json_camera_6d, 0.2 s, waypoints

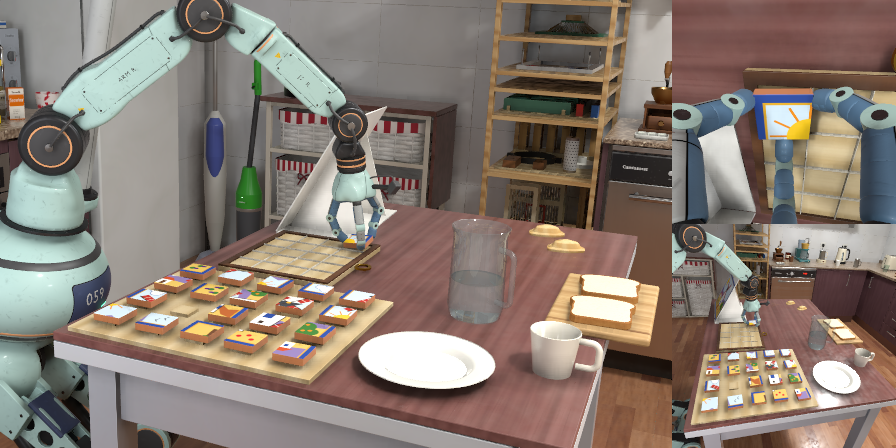R 46 28 1787, 9 93 35, -80 28 -54, 51, tips 0 -36 146, 30 17 146, -27 15 146. Base. Camera 527, 4 -96 -26
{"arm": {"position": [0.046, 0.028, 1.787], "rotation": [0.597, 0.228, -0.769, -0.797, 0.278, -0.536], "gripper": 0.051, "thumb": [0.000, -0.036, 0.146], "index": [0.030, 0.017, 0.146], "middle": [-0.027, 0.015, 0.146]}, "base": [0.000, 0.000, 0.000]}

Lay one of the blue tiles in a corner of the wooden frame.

{"arm": {"position": [0.046, 0.032, 1.788], "rotation": [0.597, 0.227, -0.769, -0.797, 0.279, -0.536], "gripper": 0.036, "thumb": [0.000, -0.029, 0.145], "index": [0.024, 0.010, 0.144], "middle": [-0.023, 0.013, 0.144]}, "base": [0.000, 0.000, 0.000]}
